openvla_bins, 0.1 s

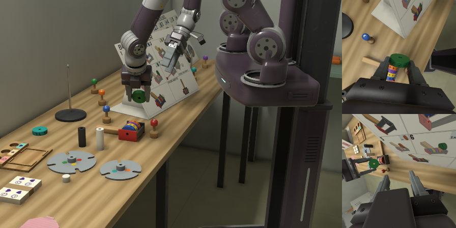R -13 -178 1721, -39 91 -15, 18 23 96, 55. L -108 -59 1558, 2 69 72, 100 4 -7, 49. Base. Camera 643, 2 -93 -36

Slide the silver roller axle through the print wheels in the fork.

138 120 142 132 135 129 142 126 132 128 115 133 131 121 128 128 128
